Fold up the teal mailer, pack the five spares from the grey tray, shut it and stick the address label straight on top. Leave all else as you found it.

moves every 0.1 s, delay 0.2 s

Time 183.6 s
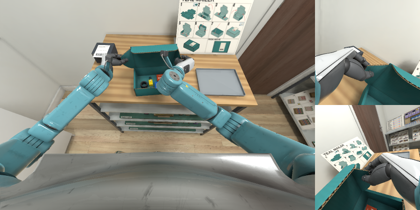C562 R526591361481542589598500521000t516540624i525551626m504555625e568595277 L460591360563542565572500431003t515462625i521448626m504442626e400591260 E500562

Lt502483492i498515493m501508496
Lt502481492i498515493
Rt505518493i493484492 Lt503480492
Lm500505498
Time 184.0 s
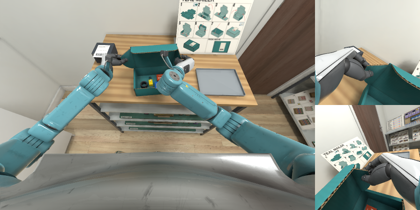C562 R526591361481542589598500521000t516540624i526551625m504555625e568595277 L460591360563542565572500430000t514461624i519449625m504444625e400591260 E500562

Li503515494
L500501499500499500500
R498500500 L504502495500494500500
R496499500 L509502491500487500500
R495499500 L512502490500484500500e533518502
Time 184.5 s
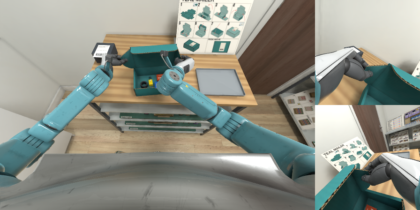C562 R526591361481542589598500521000t516540624i525551625m504555625e568595277 L460591360563542566572500431000t513460624i518449625m504445624e400591260 E500562

R494499500 L514501491500484500500
R493499500 L515501493500484500500
R493499500 L517501494499483500500t505481492i501517492
R493499500 L518501496499483500500
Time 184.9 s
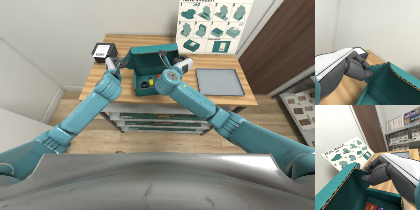C562 R524591361482542589598500520000t517540624i525552626m504553625e566595278 L463591357548542577585500447000t514460624i518448626m504445624e412598260 E500562

R493499500i495481491m500497499 L519500499500484500500
R492499500 L519499501500485500500t501481492i496515494m500503499
R500500500500500500500 L500500500500500500500
Rt504520492i499481491m500499499
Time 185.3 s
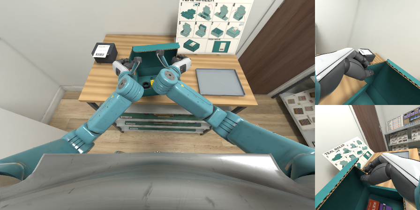C562 R522591361482542589598500519000t518539624i524553626m504551624e564595278 L468592355527542587596500470000t518460624i525448626m504446624e430602263 E500562

Ri501483492 Li501519491
hold
hold
hold
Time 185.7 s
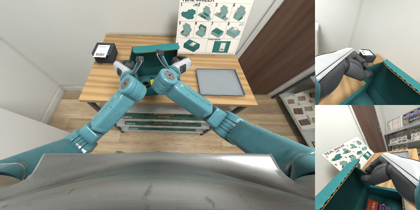C562 R523591361483542589598500519000t518539624i522553626m504552624e564595278 L468591355526542587596500471000t514460624i517448626m504446624e431602263 E500562

Li498517492
Rt504519493
hold
R499499499500498500500t503517494i503485494m500499500 L503500501t502484494i498514494m500502500
R500499499500496500500t503515494 L506500503t502485494m500501500
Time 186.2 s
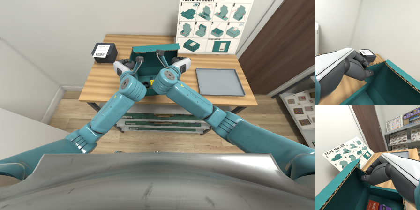C562 R523591361483542589598500519000t516540624i517553625m504552624e564595278 L468592355526542587596500471000t516460624i522448626m504446624e431602263 E500562

R500499499500495500500t503514495i502486494 L508499504t501486495i497513495
R500500499500495500500t500513495m500499500 L508499504t500487495i497513495
R500500498500495501500t499512495 L508499504i497513495
R500500498500494500500t498512496m501500500 L508500504t500488496m499500500
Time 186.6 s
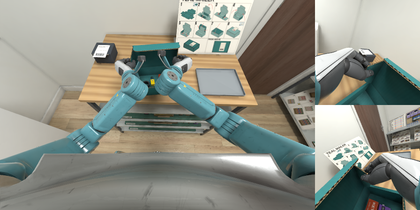C562 R523591361479542588597500523000t519540624i523554626m504552624e566595277 L470592356526543587596500471000t517460624i522447626m504445625e432602263 E500562

R500499499500494500500 L509500505500502500500t500489496
R499499499500494500500t498512496 L509500505
R499499499500494500500i498486494 L508500505m501503499e503497506
R499499499500494500500m499500500 L509500504t499489496e503497506
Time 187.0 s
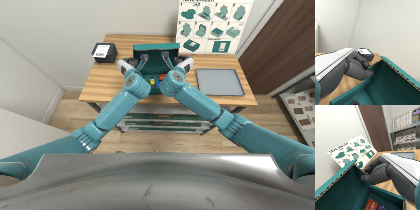C562 R524591360473543586596500529000t518539625i522554626m505553625e570595276 L472591358527542587596500471000t516460624i521446627m503446625e434602265 E500562

R498500499500494500500 L510500504
R498499498501494501500 L510500504m500501499
R498499498501494501500 L510500505
R498500499500493500500t497511496 L511500505
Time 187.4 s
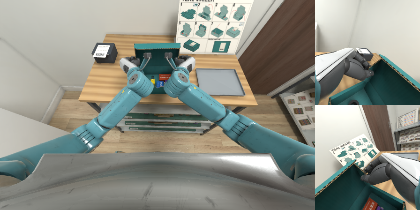C562 R525591360468543585594500535000t518539625i522556626m504553625e574595275 L474591360526542587596500471000t517461624i521445627m504447625e436601267 E500562

R496500499500494500500
L507500501
hold
hold
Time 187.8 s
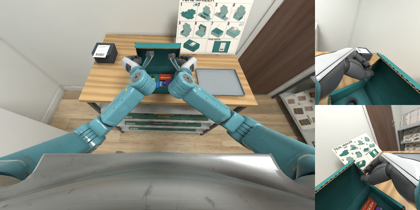C562 R525591359464543583592500540001t518539625i522556626m504554625e577595274 L476591361526543587596500472000t517460624i521444627m504446624e438600268 E500562

R495504494t496511496i498484494 L506504495t497490496m500501500
R495508489t495510496i498485494e505503494 L505508490
R494510486m501500500e506503493 L504511487t497491497i500515495
R494512487t497510497i499485495 L504513487t498491497
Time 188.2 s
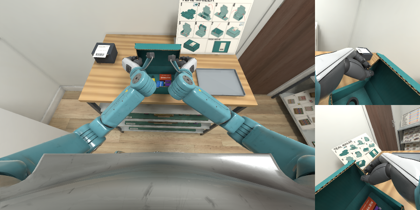C562 R526592358464542583592500540001t517539625i521557627m504554625e578596273 L476592360526542587596500471001t516461624i521444627m504446625e438601268 E500562

R495514488t499510497 L504514488
R495516488 L504515490t498492497m500501499
R495517490t500510497m500497499 L504517491
R496518492t501510497 L503517492
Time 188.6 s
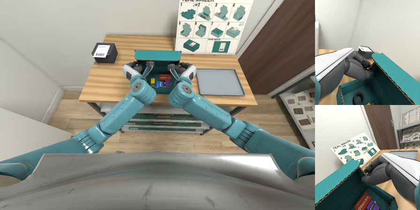C562 R525596353464541584592499540003t514538625i522557627m505554625e580597270 L476596355526542587596500471001t516461624i524443628m504447625e437603263 E500562

R497518493 L502517494t499492497
R499516494 L501516495e492502494
R501515495 L499515496499502500500
R502513497 L498513497
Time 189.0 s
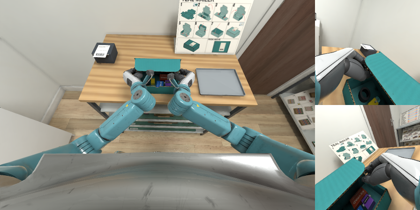C562 R525602349463541583591499541002t513538625i522557627m505552625e581599266 L476602351526542587596500471001t515462624i524443627m504448624e435605259 E500562

R502508498t504509497i498486495m500499499 L500509499
L501505500
Lt500492498
hold
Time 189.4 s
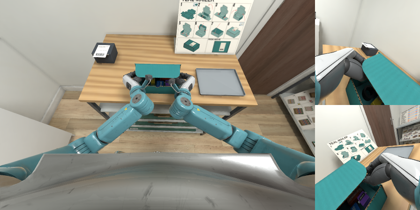C562 R526606347463542583591499541001t513538624i521556627m505553625e582600263 L475605350527541587595500470000t515462624i523445627m504448624e432605257 E500562

Rt503508498i500490496
Rt501503499i500497499m500499500
Rt499500500i500501500m500501500 Lt501491497
Rt499499500i499501500m500502500
R499501501t500498500i499501500m500503500
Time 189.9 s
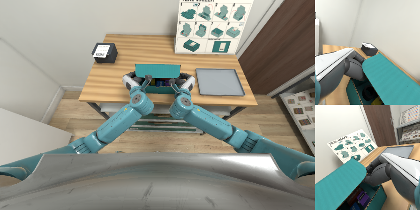C562 R526606347463542583591500541003t513537625i522556627m505552624e582600263 L475606349527542587595500470001t515462624i523445627m504448624e432605256 E500562

Rt500497500i500501500m500503500
Rt501494500i500506499m500506501
Rt501490500i500511498m500511501
Rt502486500i500519498m500514501
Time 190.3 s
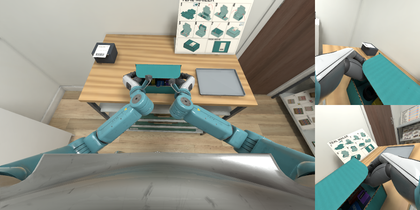C562 R526606347462542582591500542008t513534625i521559627m505556624e583600263 L475606349527542587595500470000t516462624i523445627m504448624e432605256 E500562

Rt502483500i500522496m500517500 Lt502492498i497513495
Rt501482500i500522497m500518500
Rt501481500i500515500m500524499
Rt500481500i500512502m500521500
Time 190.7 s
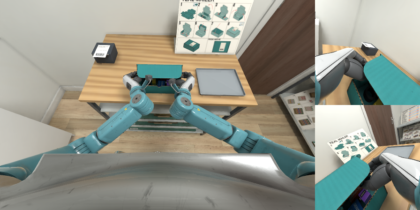C562 R526606347462542582591500542043t515519625i521580624m505572625e583600263 L475606350528542586595500470000t515462624i522447626m504447624e432605256 E500562

Rt501484500i500510502m500519500
Rt500488499i500509501
Ri500505500
hold
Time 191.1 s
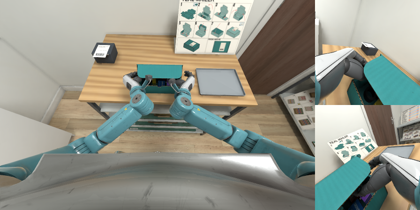C562 R526606347462542582591500542086t515497625i521598625m504598625e582600263 L475606350528542586595500470000t515462625i522447626m504447624e432605256 E500562

Rt500499500 Lt503491497
R500500498
R501499486e505500495
R503497474e509501489
R510495470e515501484
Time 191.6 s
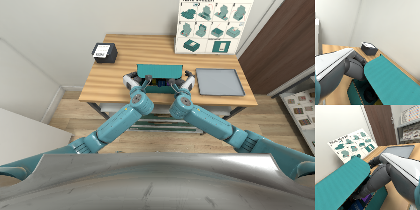C562 R526606347462542582591500542093t515492624i521601625m504601625e583600263 L475606349528542586595500470000t516462625i522447626m504447624e432605256 E500562

R517493474499499500500e521498484
R522489484498496498500e528491490
R523484495496493496500e532484498
R516483502494490495500e529481506
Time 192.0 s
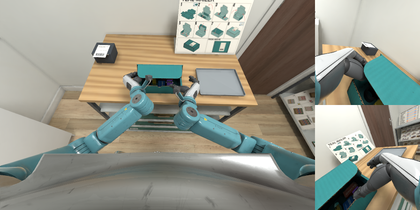C562 R530604336462543582591500542093t515493624i521601625m504601625e589600257 L475606350528542586595500469000t516462625i522447626m504447624e432605256 E500562

R506482505492487493500
R502482507491485492500
R502482508491485492500
R502482508491485493500
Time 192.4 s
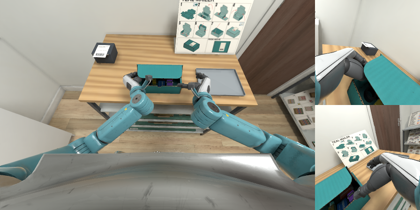C562 R536597335454552572583498555093t515493624i521601625m504601625e601593259 L475606350528542586595500469000t516462625i522447626m504447624e432605256 E500562

R501482508491485493500
R500482508491485493500e514473519
R500482508491485492500
R501482508491485492500
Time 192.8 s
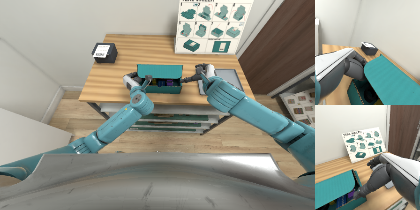C562 R537590337447567553569497573093t515493624i521601625m504601625e608583266 L475606349528542586595500469000t516462625i522448626m504447624e432605256 E500562

R501483508491485493500
R499484508491485493500
R497485507491485493500
R493487508491485492500
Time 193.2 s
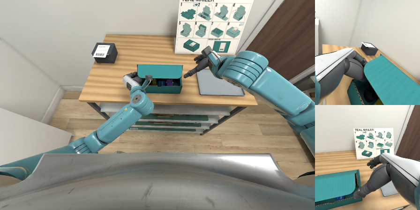C562 R537583340446578531551501586093t515493624i521601625m504601625e612572274 L475606350528542586595500469000t516462625i522448626m504447624e432605256 E500562

R489489508491486491500
R482493509491488489500
R476497509491489488500
R471499509491489488500
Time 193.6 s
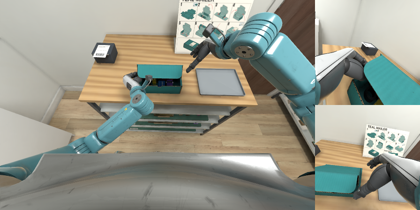C562 R534578342452587508531508595093t515493624i521601625m504601625e608565283 L475606350528542586595500470000t516462625i522448626m504447624e432605256 E500562

R469501509491489487500
R469502509492489487500
R468502508492490487500
R468502508491490488500
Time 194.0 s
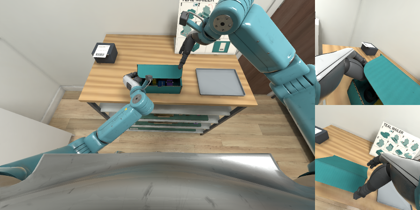C562 R523577345469594489517517597093t515493624i521601625m504601625e593559297 L475606350528542586595500470000t516462625i522448626m504447624e432605256 E500562

R469503508491490488500e457479517
R473507507493491490500e464479512
R477511506495493492500e472483507
R485516505498496496500e482494503
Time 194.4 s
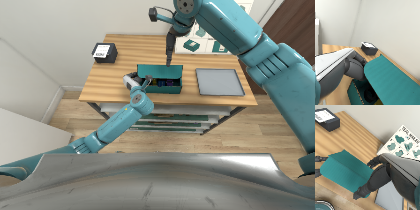C562 R510578348490596472506528596093t515493624i521601625m504601625e574551306 L475606349528542586595500470000t516462625i522448626m504447624e432605256 E500562

R490519504
R494521502
R494522502
R493522502
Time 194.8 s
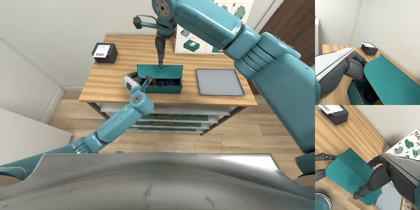C562 R503585350500595468502532595093t515493624i521601625m504601625e565548307 L475606350528542586595500469000t516462625i522448626m504447624e432605256 E500562

R494520502
R497512501
hold
R500502500
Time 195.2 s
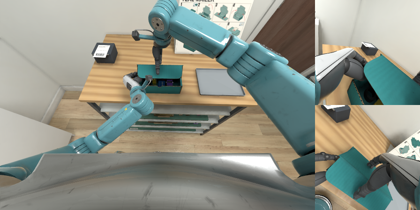C562 R500594351499595468502532595093t515493624i521601625m504601625e563552306 L475606350528542586595500469000t516462625i522448626m504447624e432605256 E500562

hold
Lt501493498i499509497
Rm499499500 Lt500498499i499503499
Lt500501500i500499500m500499500
Lt500501500m500498500
Lt501501500i500497500m500497500
Rt500501500 Lt501502500i500493501m500497500
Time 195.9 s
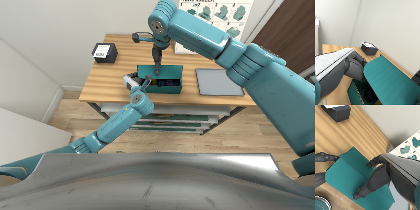C562 R500595351499595468502532595094t515492624i521601625m504601625e563553306 L475606350528542586595500469002t516464625i522448626m504447624e432605256 E500562

Lt501505499i500491500m500494500
Lt500511499i500481498m500488501
Lt499513500i500481498m500485501
Rm500499501 Lt499509500i500487498m500489501
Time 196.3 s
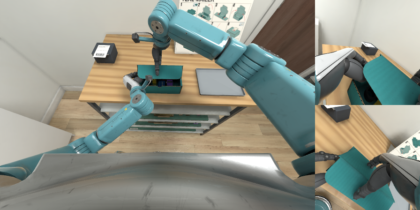C562 R500595351499595468501532595094t515492624i521601625m504601625e563553306 L475607350528542586595500469010t516467624i521443627m504442624e432605256 E500562

Li500496500m500494501
Ri501500501
L500500498
L499499487
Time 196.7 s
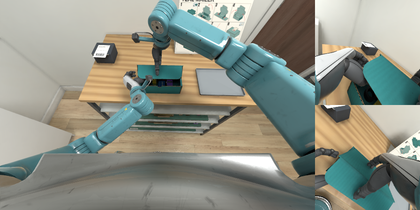C562 R500595351499595468501532595094t515492624i521601625m504601626e563553306 L475607350528542586595500469034t515478624i521428625m504429625e432605256 E500562

Ri500499500 L496498475
Ri499500500 L490495471
Rm500499500 L483493475e479501484
L473491484499502502500e469497490
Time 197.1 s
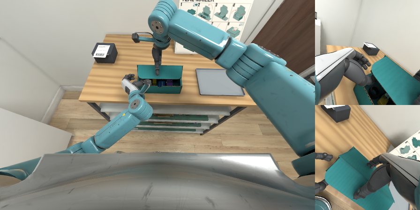C562 R500595351499595469501531595094t515492624i522601626m504601626e563553306 L474606342528542586595500469034t515478624i521429625m504429625e431606252 E500562

L466489493497505505500e462492494
L468487500495509508500e460487499
L474488503494511510500e461484504
Rm501498500 L477489506494512511500
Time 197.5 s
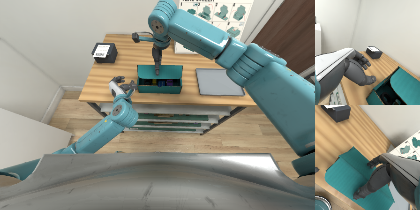C562 R500595351499595468502532595094t515492624i521602626m504601625e563553306 L462601336530546583593503464034t515478624i521429625m504429625e418605247 E500562

Ri500499499 L477489508495512512500
L478491510496511513500
L479493512499510514500
L480495516502508515500
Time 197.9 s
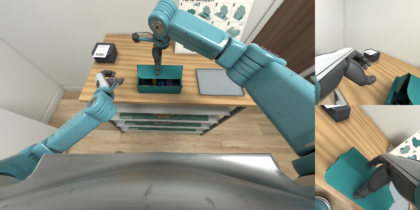C562 R500595351499595468502532595094t515492624i521601625m504601625e563553306 L452597338535559573584515447034t515478624i521429625m504429625e402597249 E500562

L480497519505506516500
Ri500500501m500498500 L480498521507506516500e483483505
L481499522507506516500e484483505
L481500523506506516500
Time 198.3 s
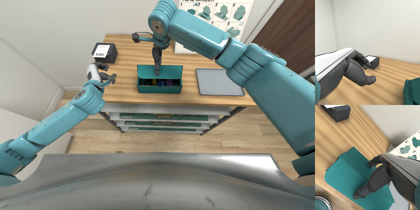C562 R500595351499595468502532595094t515492624i521601625m505601625e563553306 L443595346529563572571535440034t515478624i521429625m504429625e392589251 E500562

L481499523506506515500
L480499523507506515500
L480499523507506516500
Rm499498501 L481500523507506516500
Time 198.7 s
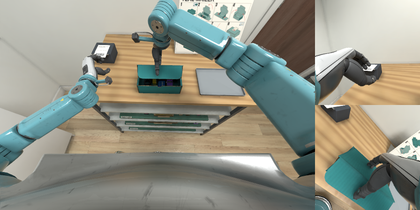C562 R500595351499595468502532595094t515492624i521601625m504601625e563553306 L434595356521562575555556438034t515478624i521429625m504429625e386582253 E500562

L481500523507506516500
L481500523506506516500
L481500523506506516500e498493508
L481499523507505516500e500495509
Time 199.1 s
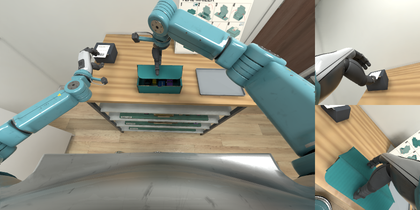C562 R500595351499595468501532595094t515492624i521601625m504601625e563553306 L426595366513559580533573440034t515478624i521429625m504429625e384579255 E500562

L481499523507506515500
Ri501500500 L481500523507506515500
Rm500498500 L482500521506505515500
L489500513503503510500
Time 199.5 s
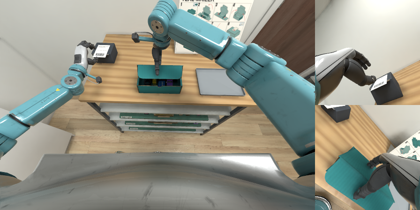C562 R500595351499595469501531595094t515492624i521601625m504601626e563553306 L417594376507553584509584446034t515478624i521429625m504429625e384577258 E500562

L496500505
hold
Ri499500500
hold
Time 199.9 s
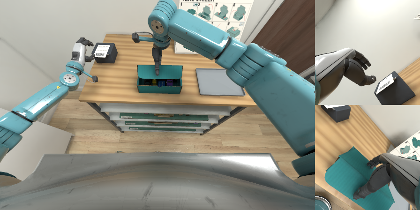C562 R500595351499595468501532595094t515492624i522601625m504601625e563553306 L413594381504550586497586450034t515478624i521429625m504429625e386578261 E500562

hold
Rt501504500
Rt502512502
hold
Rt502512501
Rt502512501
Rt502512501
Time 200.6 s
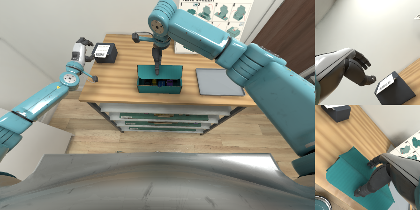C562 R500595351499595468501532595088t516499625i521602625m504601625e563553306 L413594381504550586497586450034t515478624i521429625m504429625e386578261 E500562

Rt502512500
Rt502512500
R500501500
hold
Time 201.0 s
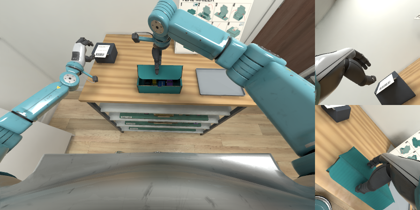C562 R500595351499595468501532595079t517508626i521602625m504602625e563553306 L413594381504550586497586450034t515478624i521429625m504429625e386578261 E500562

hold
hold
hold
R500506496505500500500
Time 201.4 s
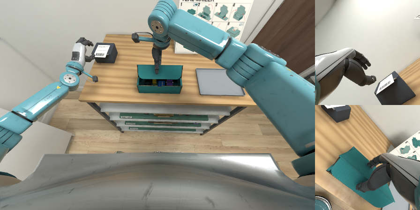C562 R500595351499595469501531595075t518512626i521602625m504602625e563553306 L413594381504550586497586450034t515478624i521429625m504429625e386578261 E500562

R500511492512500499500
R500514489514501500500
R500516490514501500500
R500516491514500500500e512510495
